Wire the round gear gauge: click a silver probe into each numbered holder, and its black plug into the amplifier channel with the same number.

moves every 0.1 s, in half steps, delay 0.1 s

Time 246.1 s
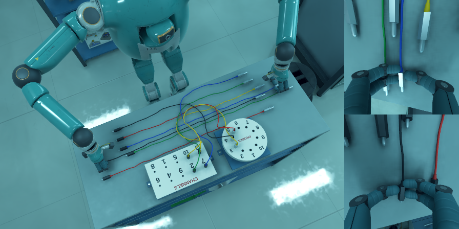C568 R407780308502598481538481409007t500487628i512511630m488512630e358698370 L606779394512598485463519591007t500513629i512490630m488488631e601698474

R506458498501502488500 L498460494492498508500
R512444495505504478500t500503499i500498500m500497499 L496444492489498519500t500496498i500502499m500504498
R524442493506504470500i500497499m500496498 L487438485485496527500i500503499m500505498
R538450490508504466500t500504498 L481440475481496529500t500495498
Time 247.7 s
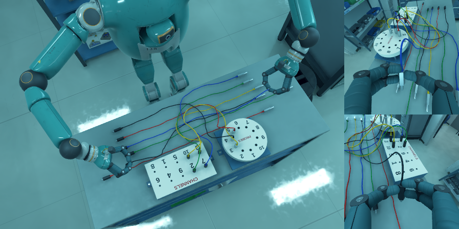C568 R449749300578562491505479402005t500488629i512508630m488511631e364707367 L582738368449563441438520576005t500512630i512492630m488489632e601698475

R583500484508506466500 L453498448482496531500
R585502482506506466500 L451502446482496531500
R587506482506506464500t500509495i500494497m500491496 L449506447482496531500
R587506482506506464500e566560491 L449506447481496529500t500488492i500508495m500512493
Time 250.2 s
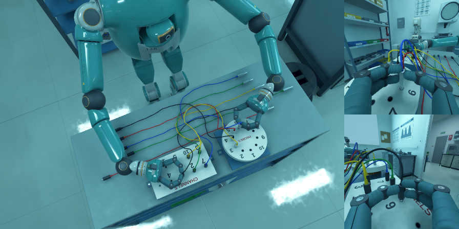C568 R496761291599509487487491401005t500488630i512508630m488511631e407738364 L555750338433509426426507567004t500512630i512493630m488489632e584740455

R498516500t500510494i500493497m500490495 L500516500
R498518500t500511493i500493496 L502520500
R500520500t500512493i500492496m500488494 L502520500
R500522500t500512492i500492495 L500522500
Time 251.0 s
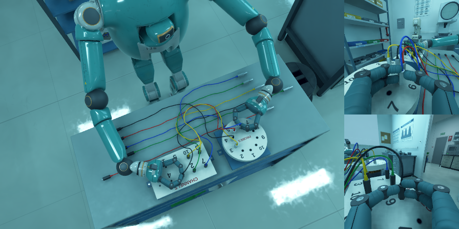C568 R496763291599507487487491401004t500488630i512508630m488511631e410739364 L555754338433507426426508567004t500512630i512493630m488489632e582743454

L502526502
R500520500 L502518500
R500512500 L502510500
R500506500 L500504500
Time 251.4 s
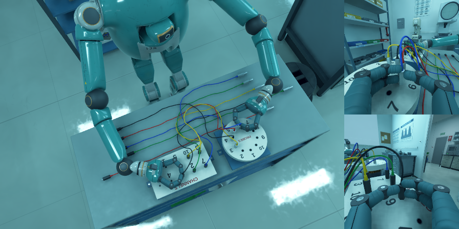C568 R496763291599508486487491401004t500488630i512508630m488511631e409739364 L555754338433508426426507567004t500512630i512493630m488489632e582743454

R500500500500500502500 L500500498
L500498500
hold
Lt500489493i500507496m500511494
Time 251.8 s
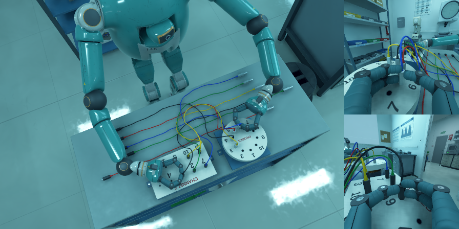C568 R496763291599509486487491401004t500488630i512508630m488511631e407739364 L555754338433509426426507567004t500512630i512493630m488489632e583743455

Rt500511493i500493496m500489494
Rt500509494i500495497m500491495 L500500500
Rt500505496i500498498m500494496 Lt500493495i500503498m500507496
Rt500499498i500504500m500500498 Lt500500498i500496500m500500498
Rt500495500i500508501m500505499 Lt500505500i500491501m500495499
Rt500494500i500509501m500506500 Lt500506499i500491500m500494499
Rm500505500 Lt500506500
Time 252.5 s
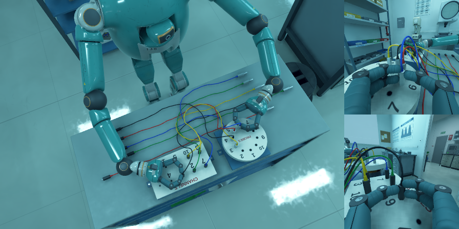C568 R496762291599509486487491401010t500485629i512512630m488513630e407739364 L555753338433508426426507567010t500514629i512488631m488487630e583742455

Ri500503500m500502500 Lt500503500i500497500m500498500
Lt500501500
Lt500499500
R500502500
Rt500501500 L500502500
hold
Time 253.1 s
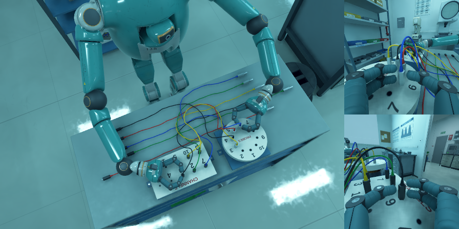C568 R496762291599509486487491401017t500482629i512517631m488517631e407739364 L555754338433509426426507567017t500518629i512483630m488483630e583742455

R500500500 L500500500
R496488500 L502488504
R488472503 L508472508
R470462506 L519462521e525474523
R456458510500500502500 L526458533502500498500
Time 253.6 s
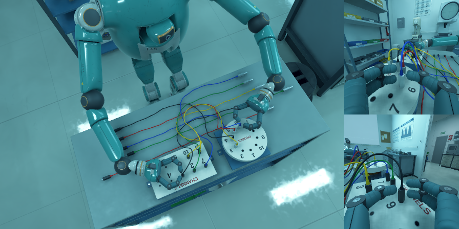C568 R493757291599509486487491401017t500483629i512517631m488517631e401739364 L557748340433509426426507567017t500518629i512483630m488483630e586739457

R449464521499498512500 L524466543507502490500
R446474531497496524500 L517474549513504481500
R446484539496494530500 L509484552517504475500
R448492543496492534500 L505490552519506473500
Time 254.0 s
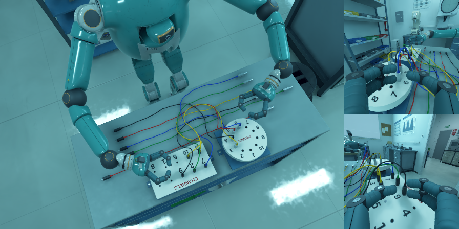C568 R481751298596524488491487401017t500483629i512517631m488517631e382732365 L560742350434523428429510569017t500517629i512483630m488483630e594727467

R450494545496492536500 L503492552521506471500
R450492543496492534500 L503492552521506471500
R450494545496492534500e446424505 L503494550521506471500
R450494545496492536500 L503494550521508471500
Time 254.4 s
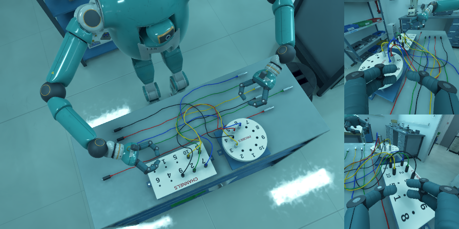C568 R470751307587548492500483402017t500483629i512517631m488517631e368717366 L561742362439548437434515574017t500517629i512483630m488483630e600710473

R450494543496492536500 L503496550521506471500
R450500545498492536500 L501502550521506471500
R450502545496494536500 L501506550521506471500
R450506543496494536500 L501512552521506471500
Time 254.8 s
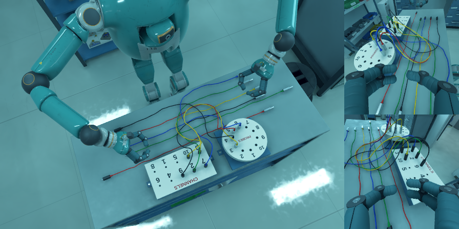C568 R458750317571570494510481402017t500483629i512517631m488517631e360702369 L561742373450569448441517579017t500517629i512483630m488483630e601697477

R450512545496492536500 L503518552521506471500
R452518544496492536500 L503524552521506471500
R452520544496492536500 L501530552521506471500
R450520545496492536500 L499532552521506471500
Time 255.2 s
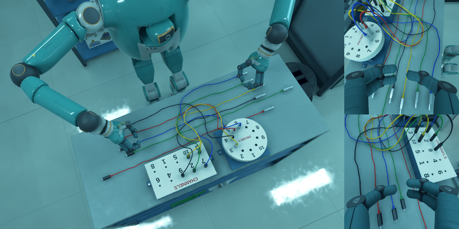C568 R447754327550586494520482404017t500483629i512517631m488517631e356694371 L562748385465585461448517584017t500517629i512483630m488483630e601691479

R450520545496494536500 L499532552523506471500
R450522547498494536500 L501530550521506471500e500490492
R450522545498494536500 L499532550521506473500
R450522545496492534500 L499532552521506471500
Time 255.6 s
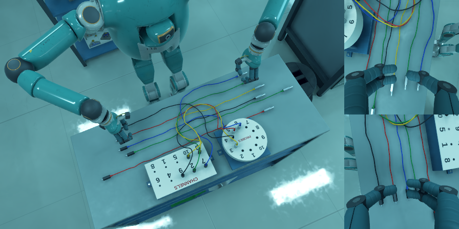C568 R435759337526596493529486405017t500483629i512517631m488517631e355690373 L562755397484596477455514588017t500517629i512483630m488483630e601689478

R454530542496492534500 L498538548521506471500
R458538540496494532500 L498544546519506473500
R466548534497496528500 L498550538517506477500
R473548525499496524500 L500550530515504481500
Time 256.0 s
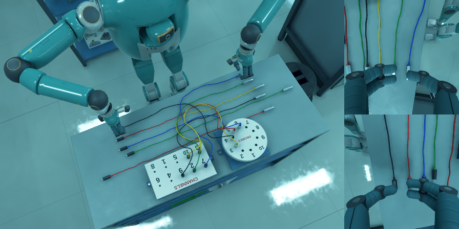C568 R425767345503600491536490407017t500483629i512517631m488517631e355691373 L563765407503599490461510592017t500517629i512483630m488483630e601694474

R485532513499498514500 L499534518509502490500
hold
R500500502
hold
